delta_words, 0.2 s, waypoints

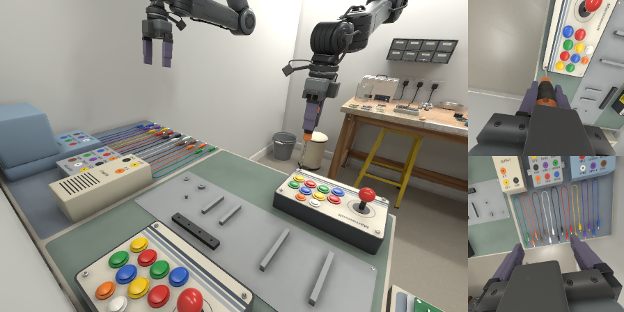R -262 75 798, -10 99 -14, -80 0 60, 94. L 223 195 566, -1 100 -1, -58 -1 -81, 33. Base. Camera 400, 2 48 88, 100 -4 0

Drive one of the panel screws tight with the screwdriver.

R away 1 L left 1 down 2 cw 14 close 10 B500500500
